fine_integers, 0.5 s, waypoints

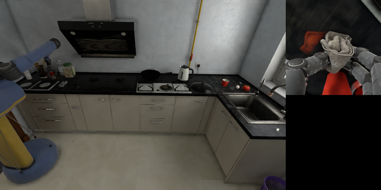R 859 44 851, 13 10 -99, -67 75 -1, 15, tips 0 -10 176, 15 31 177, -15 25 178. Base. Camera -945 -1507 1754, 85 9 -53, 11 -99 1
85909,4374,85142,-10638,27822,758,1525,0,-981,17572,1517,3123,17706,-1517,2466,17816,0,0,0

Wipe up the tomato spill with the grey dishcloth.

88380,2479,84893,-9045,28329,791,122,0,-415,17357,1517,2824,17655,-1517,1713,17562,1,51,2
